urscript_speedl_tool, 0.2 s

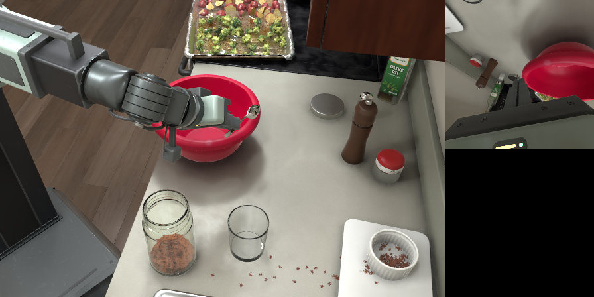R 18 637 686, 54 68 50, -84 43 32, 1. Camera 821, 0 72 69, 100 0 0

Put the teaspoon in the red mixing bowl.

speedl(in_tool([-0.086, 0.220, -0.041, -0.85, -0.34, 0.59]), a=5)
rq_move(255)
